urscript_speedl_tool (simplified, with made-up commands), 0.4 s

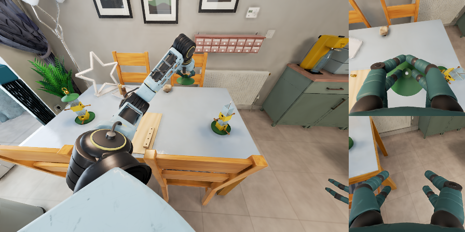R 647 506 122, 28 67 69, 93 -1 -38, 71, tips 19 -44 131, 19 44 131, -19 43 131, -19 -44 131. L 68 277 654, 14 74 66, 98 1 -22, 0, tips 19 4 131, 19 -9 131, -19 -17 131, -19 17 131. Base. Head 49 43. Camera 687, 0 69 73, 100 0 0

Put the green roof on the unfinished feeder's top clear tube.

right: speedl(in_tool([0.000, 0.001, 0.000, 0.00, 0.00, 0.00]), a=5)
right: rq_move(93)
right: set_thumb([0.000, 0.000, 0.000])
right: set_index([0.000, 0.000, 0.000])
right: set_middle([0.000, 0.000, 0.000])
right: set_ring([0.000, 0.000, 0.000])
left: speedl(in_tool([0.020, 0.236, -0.001, -0.32, 0.01, 0.37]), a=5)
left: rq_move(255)
left: set_thumb([0.000, 0.003, 0.000])
left: set_index([0.000, 0.000, 0.000])
left: set_middle([0.000, 0.000, 0.000])
left: set_ring([0.000, 0.000, 0.000])
set_base([0.000, 0.000, 0.000])
set_head([0.00, 0.00])
